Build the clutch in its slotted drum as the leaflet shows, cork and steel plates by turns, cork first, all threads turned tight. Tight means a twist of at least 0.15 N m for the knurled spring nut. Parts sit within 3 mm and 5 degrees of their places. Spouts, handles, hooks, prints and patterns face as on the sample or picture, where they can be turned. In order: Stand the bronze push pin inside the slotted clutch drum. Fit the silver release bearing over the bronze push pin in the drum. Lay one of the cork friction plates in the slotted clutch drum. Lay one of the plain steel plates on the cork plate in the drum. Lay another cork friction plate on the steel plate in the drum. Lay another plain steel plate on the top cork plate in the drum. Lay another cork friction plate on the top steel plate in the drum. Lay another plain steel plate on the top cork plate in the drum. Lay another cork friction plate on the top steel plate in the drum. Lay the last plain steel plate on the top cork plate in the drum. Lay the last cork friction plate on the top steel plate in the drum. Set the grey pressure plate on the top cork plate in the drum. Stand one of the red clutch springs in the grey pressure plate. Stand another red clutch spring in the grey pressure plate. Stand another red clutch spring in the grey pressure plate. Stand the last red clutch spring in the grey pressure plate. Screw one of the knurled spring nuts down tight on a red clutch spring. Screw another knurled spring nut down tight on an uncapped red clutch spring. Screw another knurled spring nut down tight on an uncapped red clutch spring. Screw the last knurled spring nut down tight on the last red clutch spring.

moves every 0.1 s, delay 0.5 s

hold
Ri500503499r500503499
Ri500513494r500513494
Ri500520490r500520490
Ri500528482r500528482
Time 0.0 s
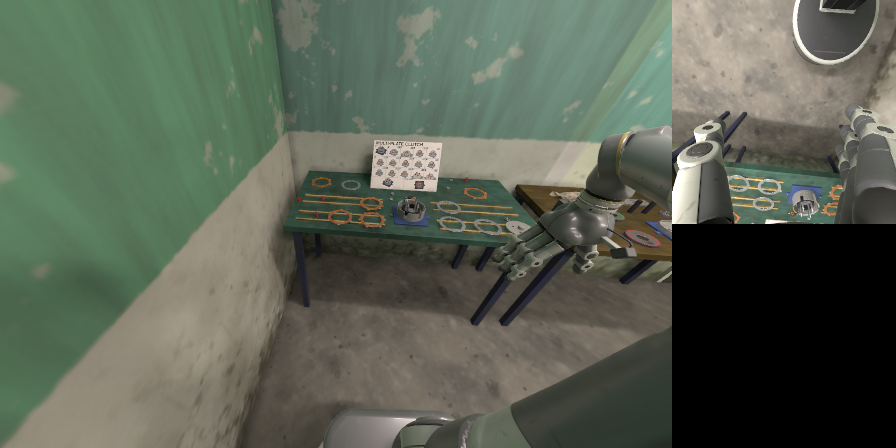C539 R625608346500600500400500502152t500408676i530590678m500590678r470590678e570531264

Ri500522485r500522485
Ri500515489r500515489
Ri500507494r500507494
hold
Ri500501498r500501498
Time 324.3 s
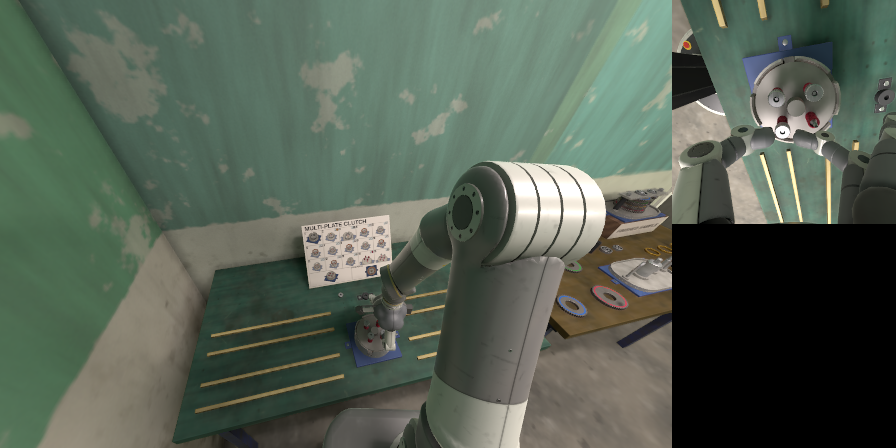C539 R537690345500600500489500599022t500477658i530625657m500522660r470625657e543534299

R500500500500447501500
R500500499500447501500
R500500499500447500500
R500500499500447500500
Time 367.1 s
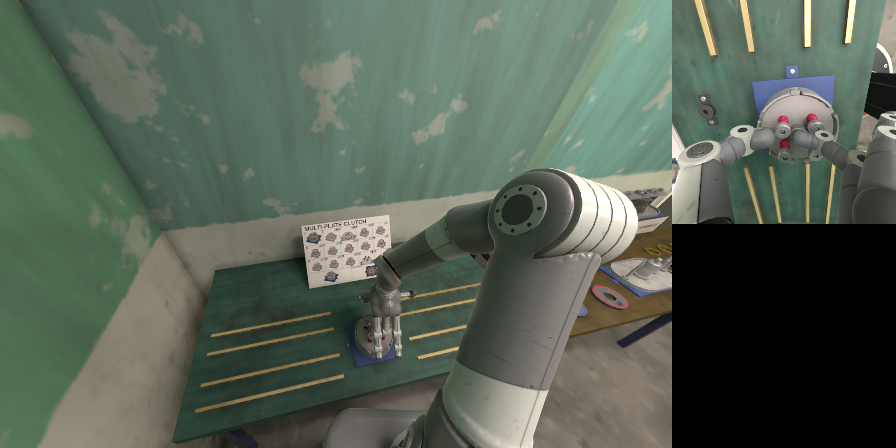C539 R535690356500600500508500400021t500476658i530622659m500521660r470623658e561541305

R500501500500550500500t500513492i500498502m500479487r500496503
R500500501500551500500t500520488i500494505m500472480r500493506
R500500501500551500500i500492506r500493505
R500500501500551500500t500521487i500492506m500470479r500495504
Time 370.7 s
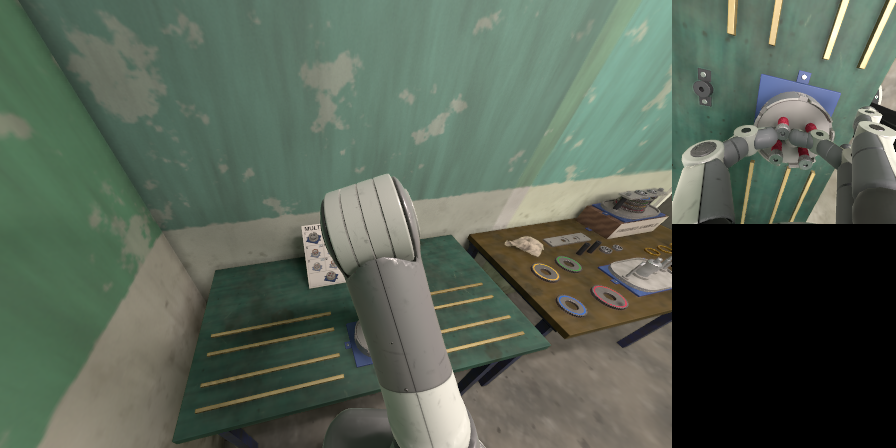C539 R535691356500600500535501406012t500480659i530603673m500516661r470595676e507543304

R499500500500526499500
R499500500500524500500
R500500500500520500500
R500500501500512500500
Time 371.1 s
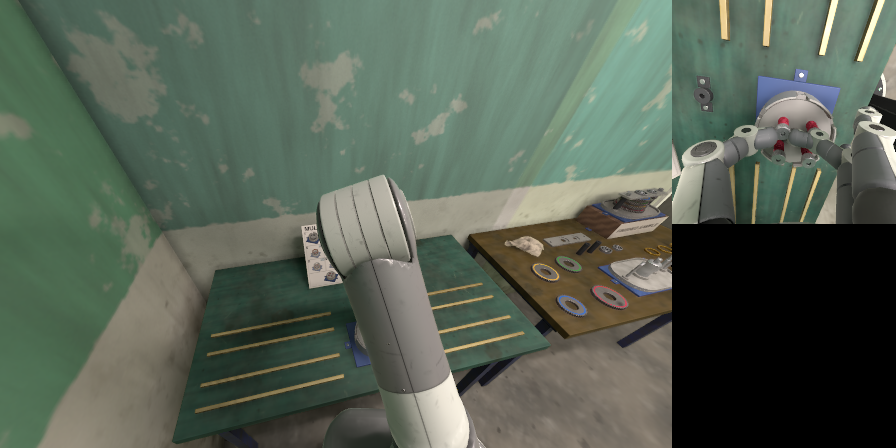C539 R535691356499600500525501403012t500480659i530603673m500515661r470595676e506543304

hold
hold
R500499500t500516490i500504498m500476484
R500497500t500506497i500501499m500491496
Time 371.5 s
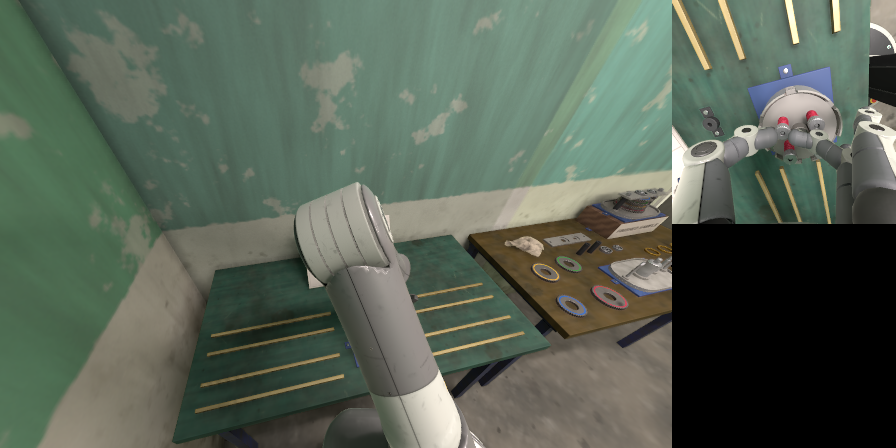C539 R535691356500600500487500401012t500480659i530603673m500515661r470595676e500546304

R500496500500498500500t500499500i500499500m500501500
R500494501500494500500t500498500i500499501m500502500
R500492500500490500500t500496499i500496502m500504499
R500491500500486500500t500492500i500504498m500508500r500509496
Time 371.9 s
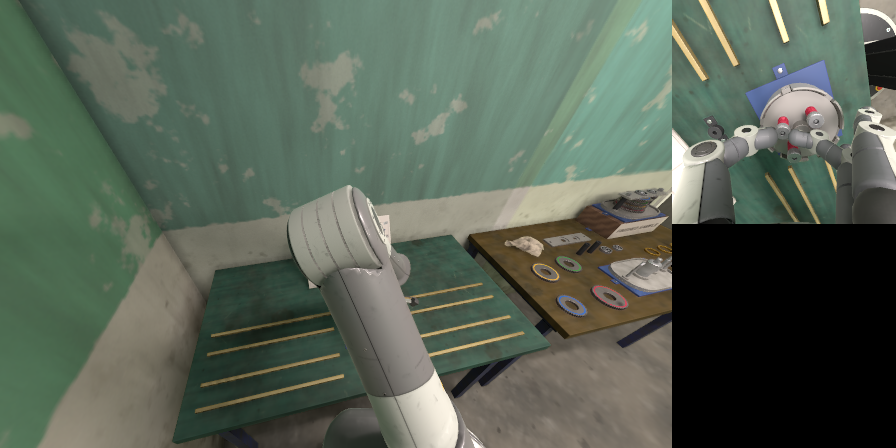C539 R535691356500600500478500402012t500480659i530603673m500515661r470595676e498547304

R500488499500484500500t500487501i500514491m500514500r500516492
R501484500500483500500t500490500i500514491r500521488
R501479499500483500500i500515488m500508499r500519488
R500475500499483500500r500514489
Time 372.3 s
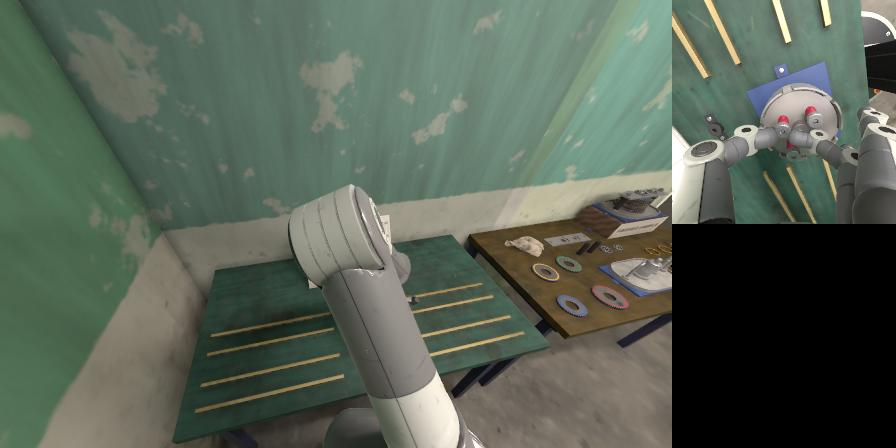C539 R535690356500600500482500402012t500480659i530603673m500515661r470595676e499546303

R500472500499483500500t500499499i500508493r500509493
R499471500500483500500i500505495
R500472500500484500500i500503497r500503498
R501475500500485500500
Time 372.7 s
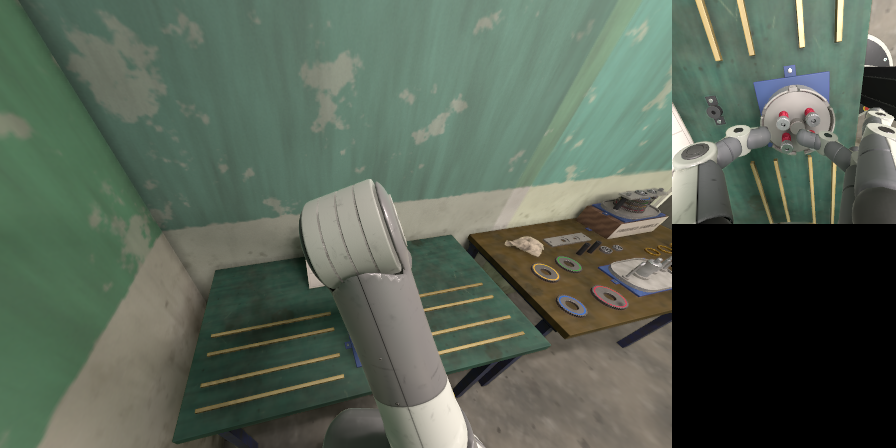C539 R535683356500600501509501400037t500469659i530614666m500529661r470612667e505540296

R500480501499488500500
R500484500499491500500
R500489500500494500500i500501500
R500493500500496500500
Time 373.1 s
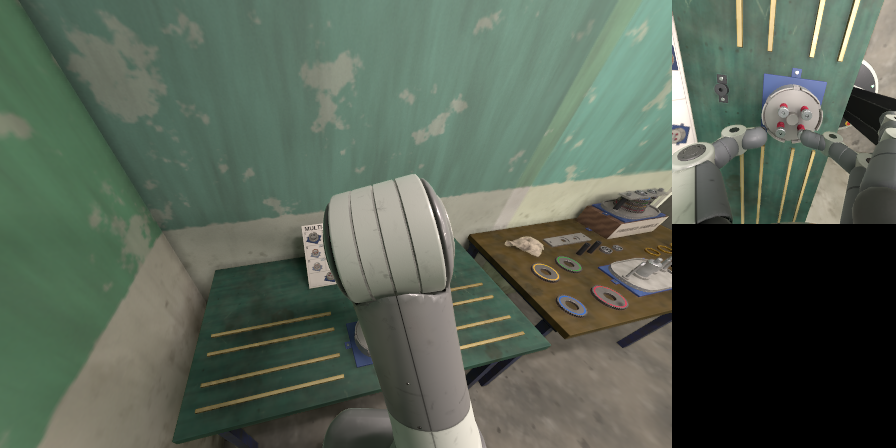C539 R535671356500600500535501406040t500467658i530623658m500530660r470624657e512533286

hold
hold
hold
hold
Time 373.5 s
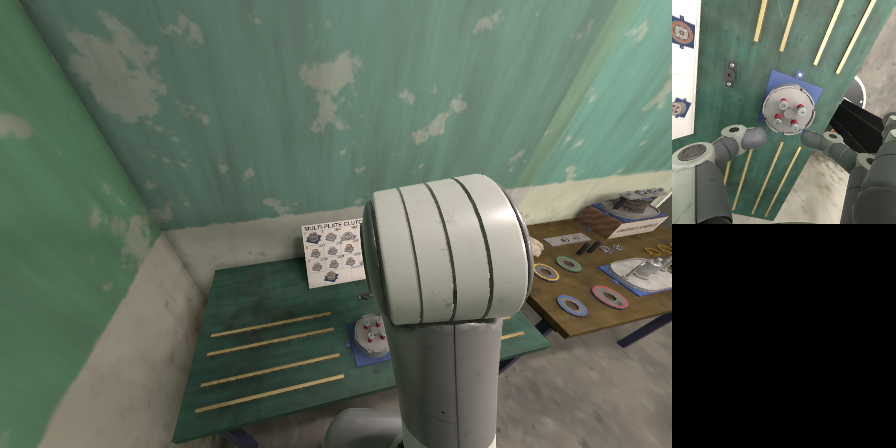C539 R535663356500600500549500413040t500467658i530624657m500531660r470624657e517531282

hold
hold
hold
hold
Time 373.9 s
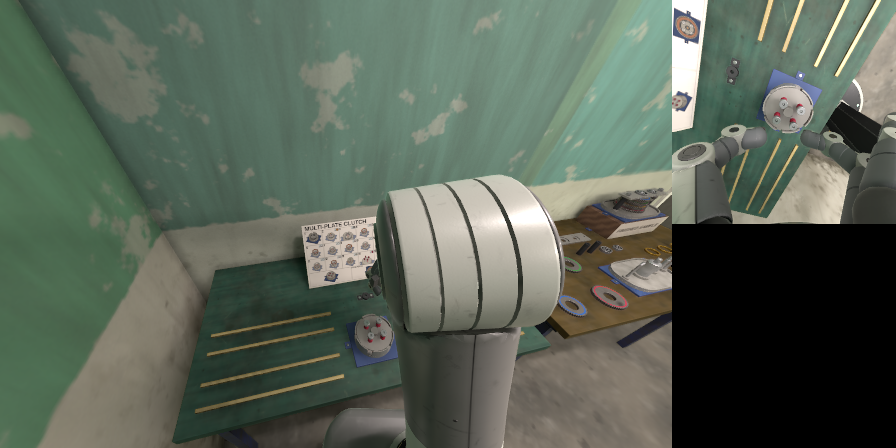C539 R535661356500600500553500415040t500467658i530625657m500531660r470624657e519530281

hold
hold
hold
hold
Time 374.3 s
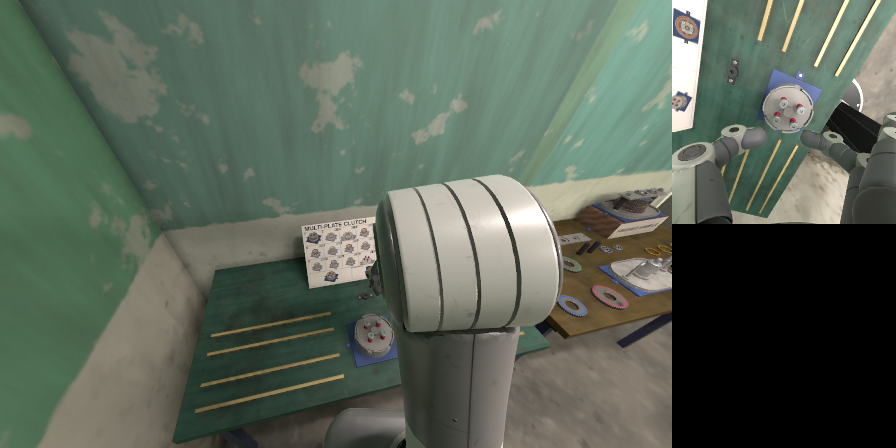C539 R535661356500600500552500415040t500467658i530625657m500531660r470624657e518530281

hold
hold
hold
hold
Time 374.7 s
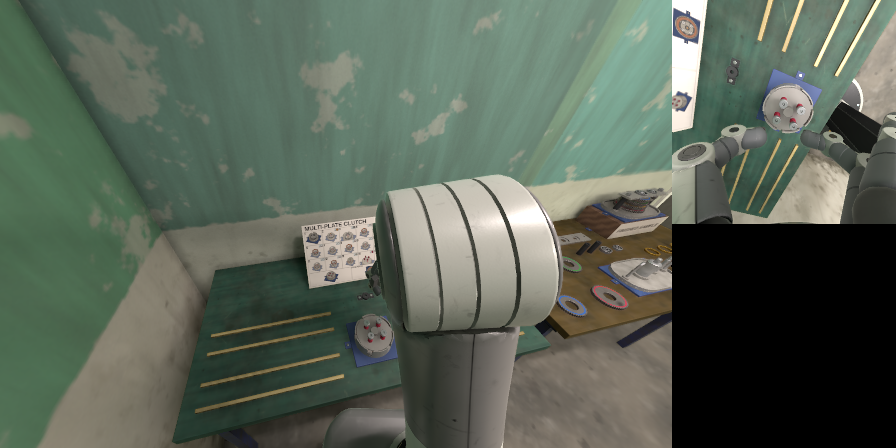C539 R535661356500600500552500415040t500467658i530625657m500531660r470624657e518530281

done
